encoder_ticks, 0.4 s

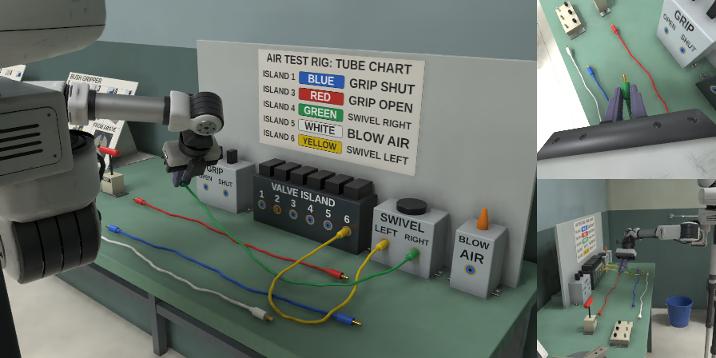R joints -84 105 91 117 114 96 -108, 668 314 145, 16 61 -77, 97 -26 -1, 14. Torso joints 605. Base. Camera 16 -583 521, 68 66 -33, 69 -72 -1
1097,3240,3082,3384,3349,3137,817,14,605,0,0,2048

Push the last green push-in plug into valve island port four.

1077,3279,2978,3417,3292,3083,981,0,605,0,0,2048
